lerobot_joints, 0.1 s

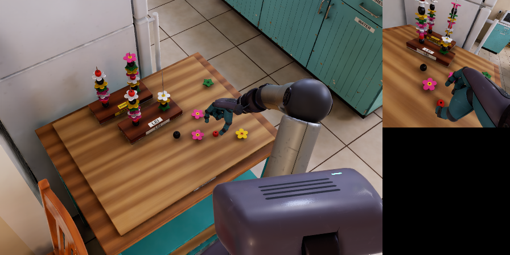R joints 55 42 15 97 51 45 -86, 500 -210 59, -3 38 -93, 98 17 4, 34, tips 15 13 124, 15 80 125, 7 43 74, -10 40 66, -21 39 60. Torso joints 665. Base. Camera -91 335 1141, 47 -35 -81, -58 -82 2
{"j1.pos": 54.6, "j2.pos": 42.3, "j3.pos": 14.7, "j4.pos": 97.1, "j5.pos": 51.3, "j6.pos": 45.3, "j7.pos": -85.7, "grip.pos": 35, "thumb_x.pos": 15.0, "thumb_y.pos": 12.7, "thumb_z.pos": 124.3, "index_x.pos": 15.5, "index_y.pos": 80.0, "index_z.pos": 125.1, "middle_x.pos": 6.5, "middle_y.pos": 43.5, "middle_z.pos": 74.4, "ring_x.pos": -9.5, "ring_y.pos": 40.5, "ring_z.pos": 65.7, "little_x.pos": -21.0, "little_y.pos": 39.4, "little_z.pos": 59.7, "t1.pos": 665.0, "forward.pos": 0.0, "left.pos": 0.0, "turn_left.pos": 0.0}

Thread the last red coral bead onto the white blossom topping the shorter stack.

{"j1.pos": 55.6, "j2.pos": 43.3, "j3.pos": 14.8, "j4.pos": 97.7, "j5.pos": 51.5, "j6.pos": 44.8, "j7.pos": -87.6, "grip.pos": 35, "thumb_x.pos": 15.1, "thumb_y.pos": 12.4, "thumb_z.pos": 124.4, "index_x.pos": 15.5, "index_y.pos": 79.6, "index_z.pos": 125.2, "middle_x.pos": 6.6, "middle_y.pos": 43.5, "middle_z.pos": 73.7, "ring_x.pos": -9.6, "ring_y.pos": 40.4, "ring_z.pos": 65.6, "little_x.pos": -21.0, "little_y.pos": 39.6, "little_z.pos": 59.6, "t1.pos": 665.0, "forward.pos": 0.0, "left.pos": 0.0, "turn_left.pos": 0.0}
